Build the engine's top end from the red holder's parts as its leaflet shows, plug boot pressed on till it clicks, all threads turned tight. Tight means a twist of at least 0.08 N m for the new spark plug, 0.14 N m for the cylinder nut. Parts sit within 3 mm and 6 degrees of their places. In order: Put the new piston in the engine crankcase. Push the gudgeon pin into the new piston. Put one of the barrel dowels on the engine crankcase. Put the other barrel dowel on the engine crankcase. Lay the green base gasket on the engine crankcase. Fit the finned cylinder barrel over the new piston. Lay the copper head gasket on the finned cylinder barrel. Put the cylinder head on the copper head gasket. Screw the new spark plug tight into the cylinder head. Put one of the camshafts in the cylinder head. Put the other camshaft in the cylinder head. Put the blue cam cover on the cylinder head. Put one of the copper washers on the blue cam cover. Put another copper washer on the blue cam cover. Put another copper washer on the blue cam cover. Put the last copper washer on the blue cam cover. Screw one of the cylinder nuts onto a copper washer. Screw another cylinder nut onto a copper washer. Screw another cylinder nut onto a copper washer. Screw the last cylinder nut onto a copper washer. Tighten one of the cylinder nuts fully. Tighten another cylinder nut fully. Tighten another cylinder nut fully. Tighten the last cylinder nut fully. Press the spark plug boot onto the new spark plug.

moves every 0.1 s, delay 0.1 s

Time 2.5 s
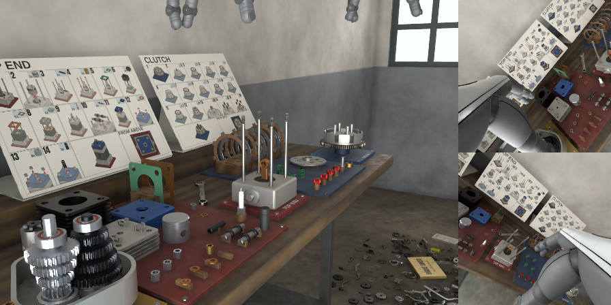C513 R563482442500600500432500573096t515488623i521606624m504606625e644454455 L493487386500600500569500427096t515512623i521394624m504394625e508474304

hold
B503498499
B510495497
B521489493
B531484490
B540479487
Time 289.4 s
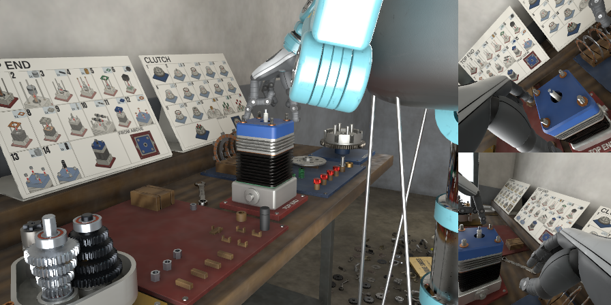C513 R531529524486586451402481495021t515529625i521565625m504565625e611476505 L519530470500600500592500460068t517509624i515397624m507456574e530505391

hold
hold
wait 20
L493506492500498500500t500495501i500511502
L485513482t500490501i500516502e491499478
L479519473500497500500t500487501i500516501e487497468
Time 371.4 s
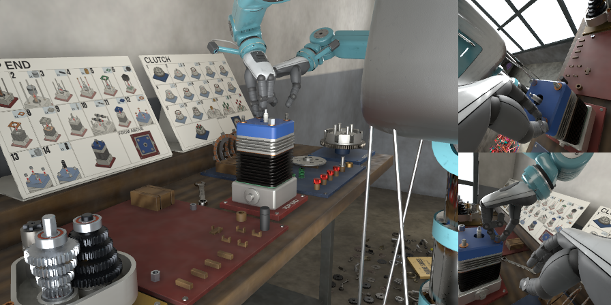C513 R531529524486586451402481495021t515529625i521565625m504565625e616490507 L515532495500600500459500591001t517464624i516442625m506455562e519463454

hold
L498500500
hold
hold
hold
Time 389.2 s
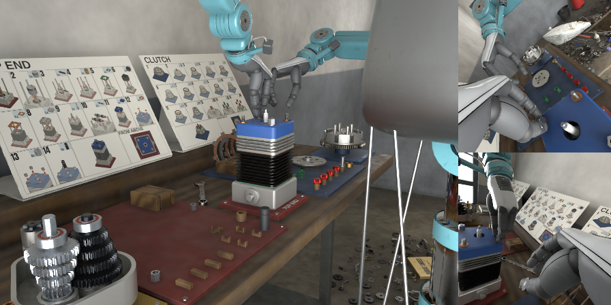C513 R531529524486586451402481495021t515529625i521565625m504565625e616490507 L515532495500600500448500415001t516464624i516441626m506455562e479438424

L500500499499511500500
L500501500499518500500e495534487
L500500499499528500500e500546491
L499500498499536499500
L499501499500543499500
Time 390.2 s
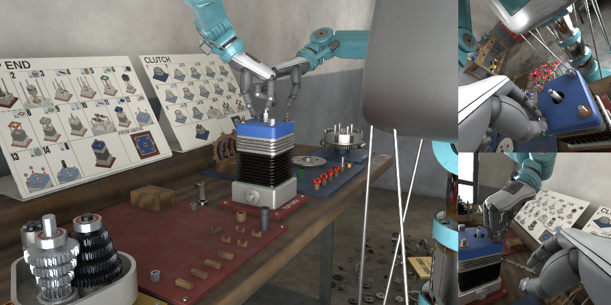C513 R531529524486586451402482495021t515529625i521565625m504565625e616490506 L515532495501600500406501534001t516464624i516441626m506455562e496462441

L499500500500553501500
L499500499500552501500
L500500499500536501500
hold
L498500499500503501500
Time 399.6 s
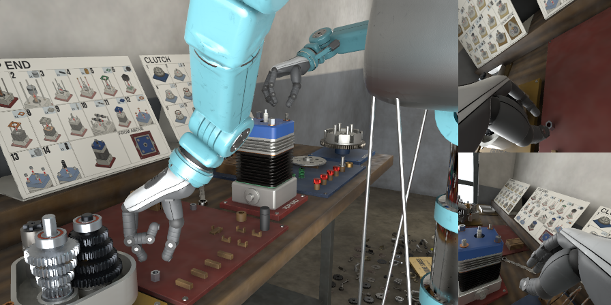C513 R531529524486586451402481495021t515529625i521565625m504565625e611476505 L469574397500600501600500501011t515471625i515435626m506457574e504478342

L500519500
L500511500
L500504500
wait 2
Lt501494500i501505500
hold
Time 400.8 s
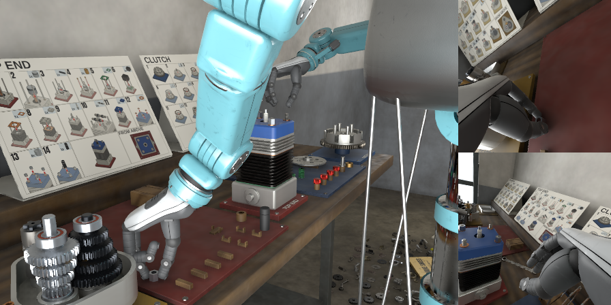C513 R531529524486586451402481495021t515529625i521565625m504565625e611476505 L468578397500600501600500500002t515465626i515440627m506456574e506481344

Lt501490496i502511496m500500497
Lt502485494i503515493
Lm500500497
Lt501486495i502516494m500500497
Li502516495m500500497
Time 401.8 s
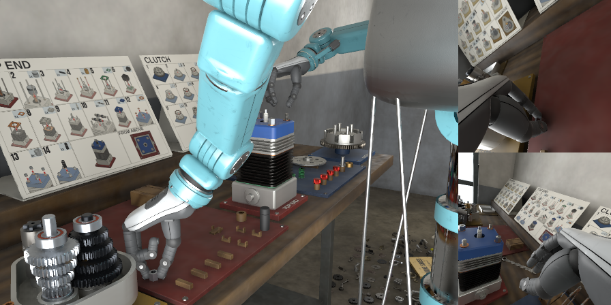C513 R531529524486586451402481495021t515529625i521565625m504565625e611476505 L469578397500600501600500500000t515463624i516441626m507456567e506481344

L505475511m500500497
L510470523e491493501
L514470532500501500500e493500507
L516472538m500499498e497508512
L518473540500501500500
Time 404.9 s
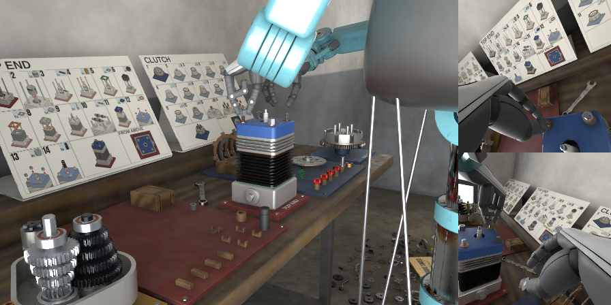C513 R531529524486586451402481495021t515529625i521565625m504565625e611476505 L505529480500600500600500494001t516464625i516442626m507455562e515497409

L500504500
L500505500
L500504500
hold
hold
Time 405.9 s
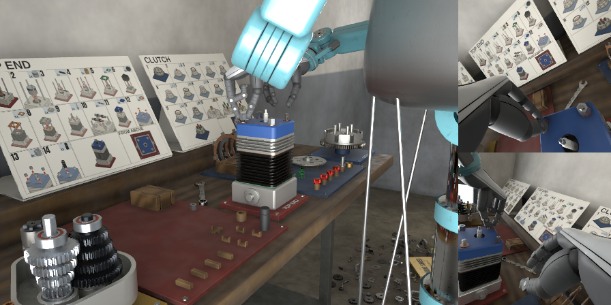C513 R531529524486586451402481495021t515529625i521565625m504565625e611476505 L505531480500600501595500470000t516464625i516441626m507455562e510496403

L499501500500548500500
L500501499500553499500
L500501499500554499500e459470470
L500501499500554500500
L500501499500554500500
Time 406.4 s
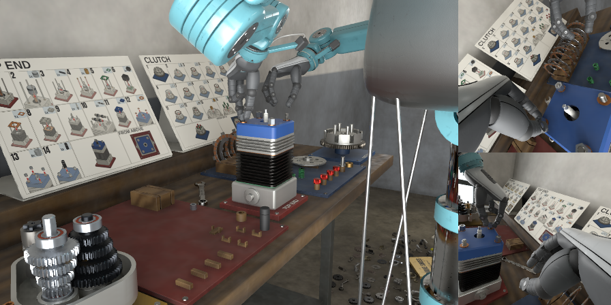C513 R531529524486586451402481495021t515529625i521565625m504565625e611476505 L505531480500600500531500405000t516464625i516442626m507455562e490483387

L500502499500552499500
L500502499500550499500e472460510
L500501499500547499500e474457521
L498501499500544500500
L498501499500544500500e497488526
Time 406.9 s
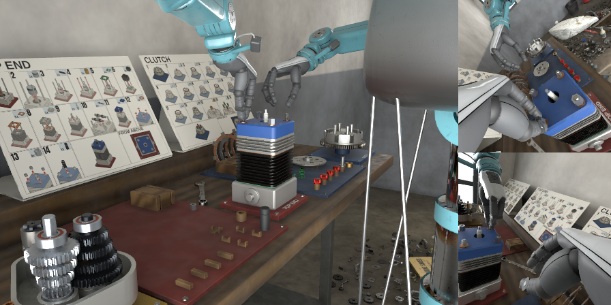C513 R531529524486586451402481495021t515529625i521565625m504565625e611476505 L505531480499600500445500416000t516464625i516441626m507455562e478465393

L499501499500547500500
L499501500499550500500
L499501500499553500500
L499501500500554500500
L499501500500554500500
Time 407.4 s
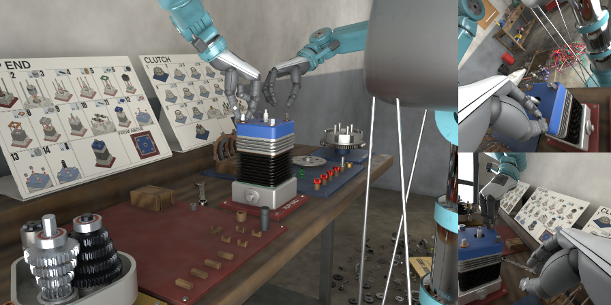C513 R531529524486586451402482495021t515529625i521565625m504565625e611476505 L505531480500600501400500494000t516463625i516441626m507455562e484465414

L500501500499554501500
L500501500499554501500e529489548
L500501500499554501500
L500501500500554501500
L500501500500547501500
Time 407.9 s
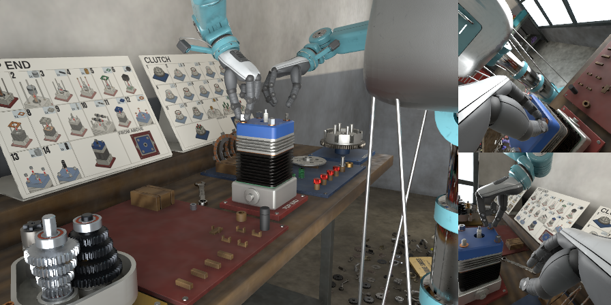C513 R531529524486586451402481495021t515529625i521565625m504565625e611477505 L505531480501600501441500580000t516464625i516442626m507455562e498460437

L500501500499528501500
hold
hold
L499501500500498501500t501485495i503516494
L499501500500495500500t500493498i501507498
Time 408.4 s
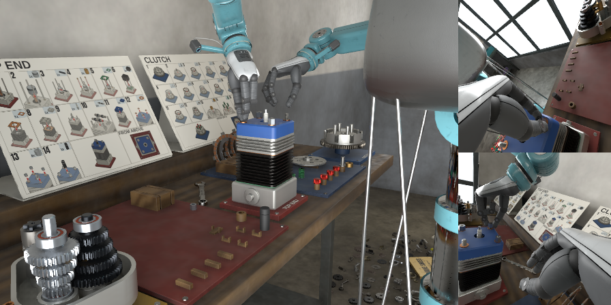C513 R531529524486586451402481495021t515529625i521565625m504565625e611477505 L505531481500600500461500592001t516464625i516442626m507455562e501460440

L499501500500488500500t500501500i500499500
L499501500500480500500
L500501499500466500500t501502500i500499500e484502485
L500501499500453501500t501502500i500498500
L499500500500446500500t501503500i499496500
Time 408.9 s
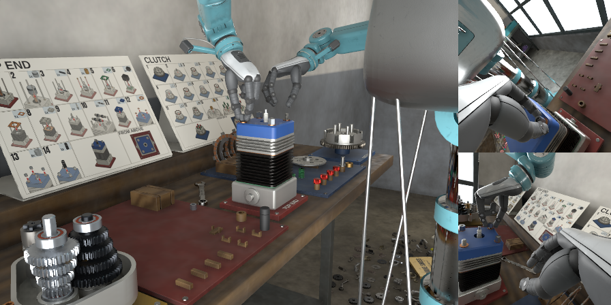C513 R531529524486586451402481495021t515529625i521565625m504565625e611477505 L505531480500600500422500562005t516467625i516439626m507455562e494461433

L499499500500445499500t500507499i499493499m500501505
L499499500500445500500t499505499m500501504e472507450
L500500499500445500500i500498499m500501508
L501499499501445499500m500500503
L500499500501446499500i500501500e483499450
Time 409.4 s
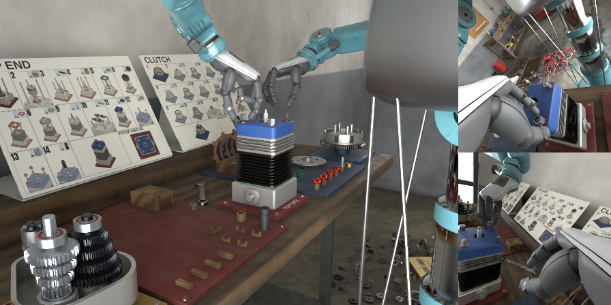C513 R531529524486586451402481495021t515529625i521565625m504565625e611476505 L505531480499600499406499466013t515472624i515433625m507456569e481465407

L500499500501450500500m500500502
L501500500501455500500
L502500500501457499500e499506473
L502500500500458499500m499500502e509522475
L502500500500457499500m499500502e520537477
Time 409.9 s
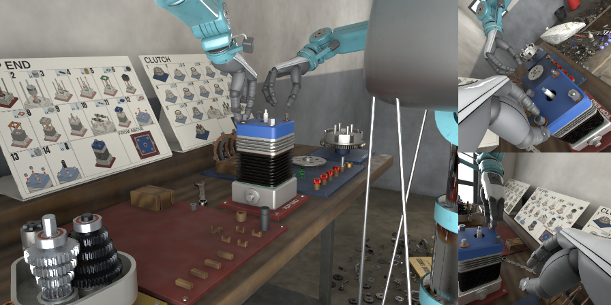C513 R531529524486586451402481495021t515529625i521565625m504565625e611476505 L505531480500600499464499407013t515473624i515434625m507457571e479468390

L500500500500452500500m500500502e528542484
L499500501501447500500m500500502
L499499501501444501500m500500502
L499500501500444501500
L500500501500445500500
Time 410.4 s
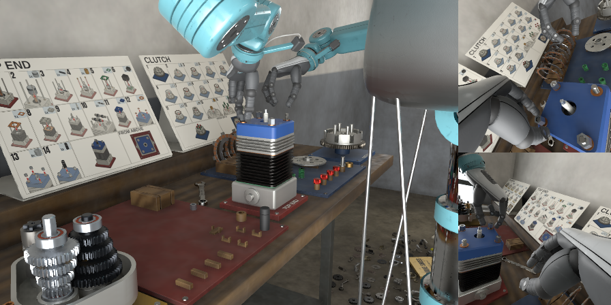C513 R531529524486586451402481495021t515529625i521565625m504565625e611476505 L505531480501600501555500417012t515473624i515434625m506457574e496488389

L500500501499445500500
L501500501499445500500e541518542
L502501500499447501500
L501500500498465501500
hold
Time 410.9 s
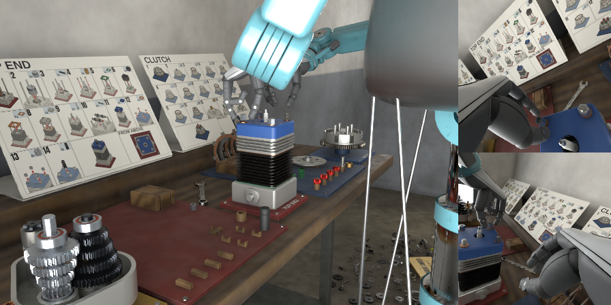C513 R531529524486586451402481495021t515529625i521565625m504565625e611476505 L505531480501600501600500492012t515473624i515434625m506457574e515497407

L500500500499498500500
hold
Lt500499500i500502500
L501500500500499500500t500496500i500505500
L501500500500498500500
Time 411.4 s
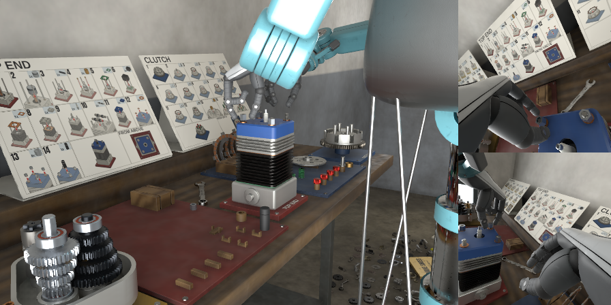C513 R531529524486586451402481495021t515529625i521565625m504565625e611476505 L505531480500600501600500494011t515472624i515435625m506457574e516497408

Lt500496500i501505500
Lt500496500i501505500
Li501505500
Lt500497500i499500500
L500501500500504500500t500496500
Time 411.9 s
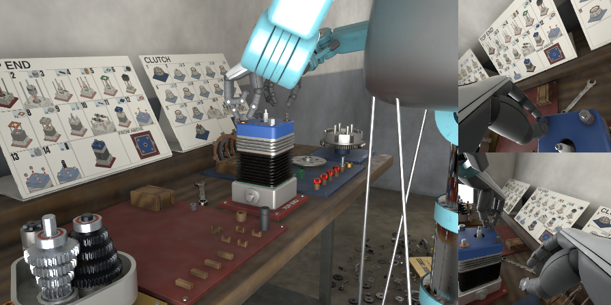C513 R531529524486586451402481495021t515529625i521565625m504565625e611476505 L505531480500600500600500496003t515466624i516440626m506457574e516497409

L501501500500508500500t500498500
L500500499500516500500t500496499i501508498m500500499
L500500500500525500500t500491497i502515496m500500497
L500500500500537500500t501487495i503519494e470491472
L500500500500547500500t501486495i503517494m500500497
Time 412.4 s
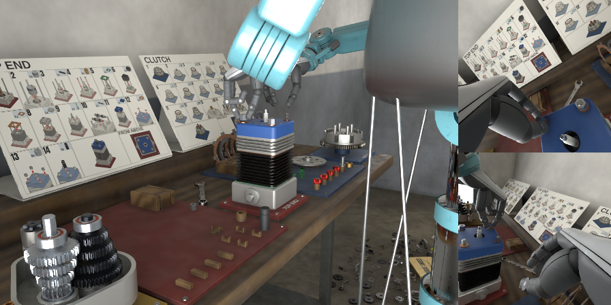C513 R531529524486586451402481495021t515529625i521565625m504565625e611476505 L505531480500600500591500458000t515465624i516442626m506457572e508495400

L500500499500552500500t501485495i503517494m500500497
L501500499500553500500m500500497e460473469
L501500499500553499500m500500497
L500500499500553499500t501486495m500500497
L501501499500552499500
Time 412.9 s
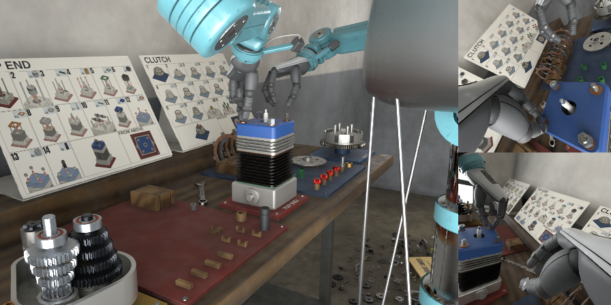C513 R531529524486586451402482495021t515529625i521565625m504565625e611477505 L505531480499600500515500401000t515464624i516441626m506456568e488481386

L501501499500550499500i503518493m500500497e471460508
L500500499500547499500e473456519
L499500499500542499500m500500497e483466523
L498500499499541500500
L499500499499545500500
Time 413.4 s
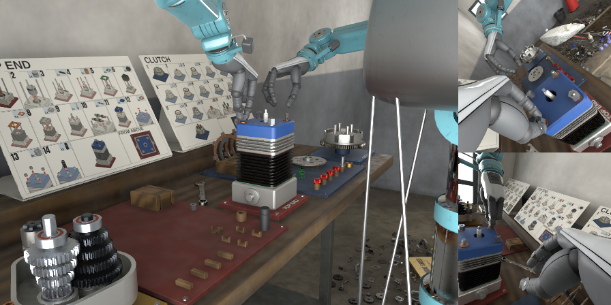C513 R531529524486586451402481495021t515529625i521565625m504565625e611476505 L505531480499600500436500423000t514464624i516441626m506456564e478464395

L499500499499550500500t503487495m500499499
L499500500500553500500
L499500500500554500500
L500500500499554500500
L500500500499553501500
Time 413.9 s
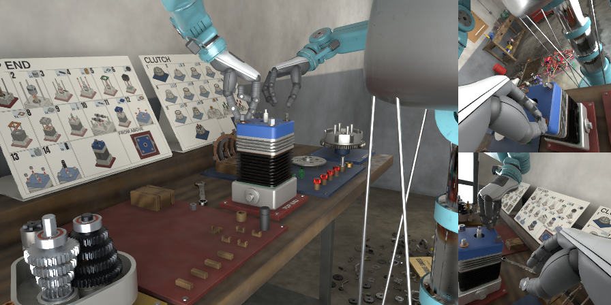C513 R531529524486586451402481495021t515529625i521565625m504565625e611476505 L505531480501600501400501508001t515464624i516442626m507455563e486465419

L500500500500553501500e527489548
L499500499500554501500
L499500500500554501500
L500500500500550501500
L500500500500531501500
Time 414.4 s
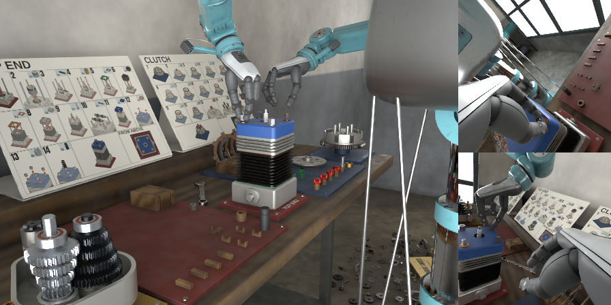C513 R531529524486586451402481495021t515529625i521565625m504565625e611476505 L505531480500600500451500587001t515465624i516442626m507455563e500460438

L499500500500511500500
L499500500
hold
Lt502488497i502512496
L500500500500498500500t501496499i501504499
L500500500500495500500t500501500i500499500
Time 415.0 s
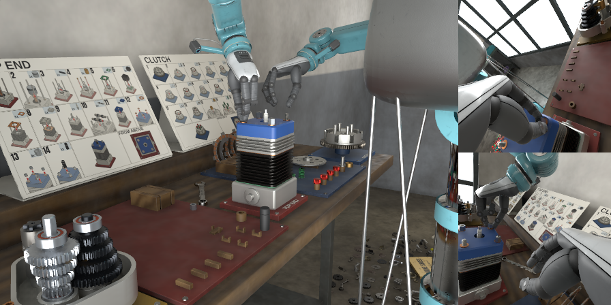C513 R531529524486586451402481495021t515529625i521565625m504565625e611476505 L505531480500600500460500592002t515465624i516442626m507455563e501460440

L500500500500488500500t500501500i500499500
L499500500500480500500t500502500i499498500
L499500500500466500500t500502500i499498500e484501485
L500501500501453500500t500506500i499494500m500500502
L500500500501447500500i500493499m500501505
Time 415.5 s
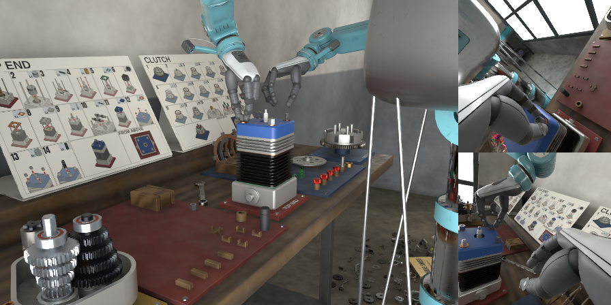C513 R531529524486586451402481495021t515529625i521565625m504565625e611477505 L505531480500600500427500568006t514468624i515439626m507455563e494461433

L500500499500445499500t501503500i500494499m500501504
L500500499500445499500i500498499m500501507e472507450
R500500500 L500499500500445499500
L501499499501445499500i500501500m500500505
L501500499501446499500
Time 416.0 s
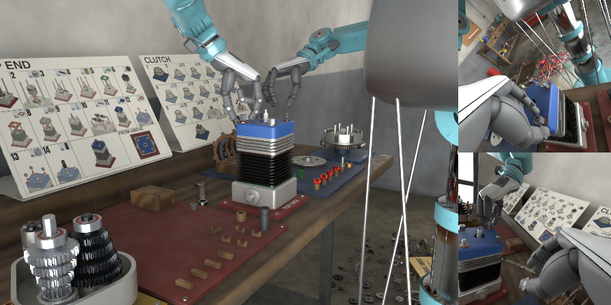C513 R531529524486586451402481495021t515529625i521565625m504565625e611476505 L505531480499600499403499474012t515472624i515433625m507457571e481465407

L501500499501451499500m500500502
L501500500501456500500
L502500500500458499500e499504474
L503500500500458499500e509520476
L502500500501456499500e520536478
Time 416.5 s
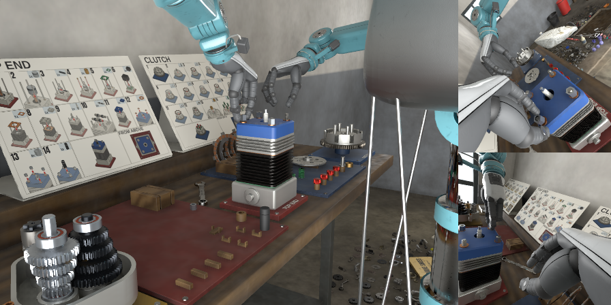C513 R531529524486586451402481495021t515529625i521565625m504565625e611476505 L505531480500600499457499410012t515472624i515433625m507457573e479468390

L500500500501452500500e528542484
L499500500500447500500
L498500501500445501500
L499500502500445501500
L500500501500445500500
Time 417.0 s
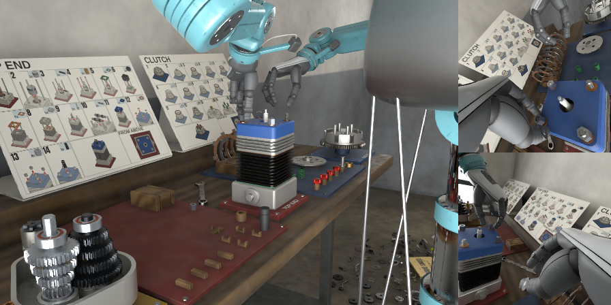C513 R531529524486586451402481495021t515529625i521565625m504565625e611476505 L505531480501600500546500411012t515472624i515434625m507457574e496488389

L500500500499444500500
L501500500499445500500e541518542
L502501500499448501500
L501501500498466501500
L502500500498486500500
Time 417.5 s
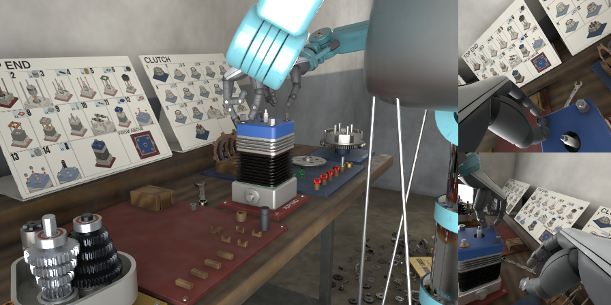C513 R531529524486586451402481495021t515529625i521565625m504565625e611476505 L505531480500600502599500488012t515472624i515434625m507457574e515497407

hold
hold
Lt500498500
L500501500500501500500t500496500i500503500
Lt500496500
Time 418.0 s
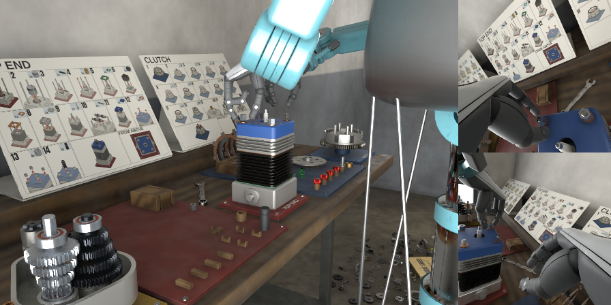C513 R531529524486586451402481495021t515529625i521565625m504565625e611476505 L505531480500600500600500494011t515471624i515434625m507457574e516497408

Lt500496500i500503500
Lt500496500i500504500
hold
L500500500500504500500t500496500i500504500
L500500500500509500500t500496500i501504500
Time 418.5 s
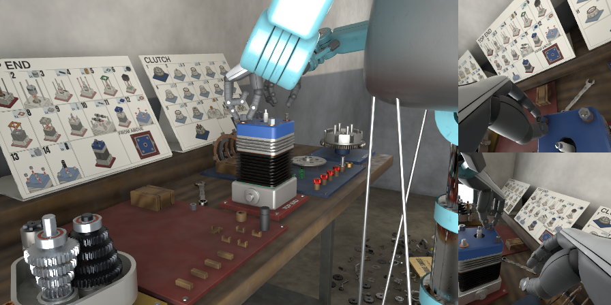C513 R531529524486586451402481495021t515529625i521565625m504565625e611476505 L505531480500600500600500493003t515466624i515439625m507457574e515497407

L500500500500517500500t500501500i501504500
L500500500500526500500t500496498i501504498
L500500500500538500500t500489496i501510496m500500497e469490472
L500500500500548500500t501484494i502514494
L500499499500552500500i502514495m500500497
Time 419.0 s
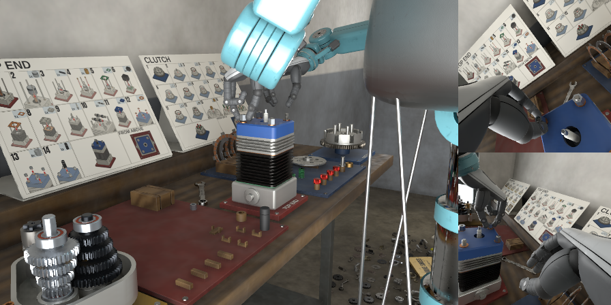C513 R531529524486586451402481495021t515529625i521565625m504565625e611476505 L505531480500600500584500446000t515464624i516440625m507457572e503493395

L500499499501553500500t501486495m500500497
L500499500501553499500t501487496m500500497
L500499500500553499500m500500497
L501500499500552499500m500500497e469463500
L501500500500550499500e470458512
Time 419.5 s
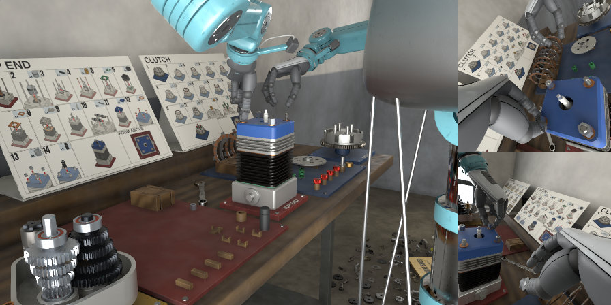C513 R531529524486586451402482495021t515529625i521565625m504565625e611476505 L505532480499600500502500400000t515463624i516440625m507456568e485477386

L500500500500547499500m500500497e474458521
L499499499500543499500e485470525
L499499499500543500500
L500500500500547500500t503488496m500499498
L500500500500551499500
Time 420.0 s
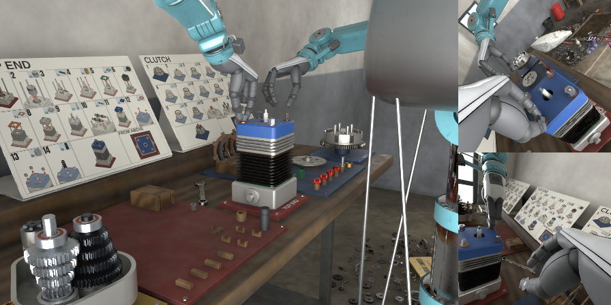C513 R531529524486586451402481495021t515529625i521565625m504565625e611476505 L505532480499600500426500433000t515462624i516440625m507456565e479465400

L500499500500553499500
L501499500500554500500
L501500499500554501500
L501500499500553501500e525489550
L500500499500553501500
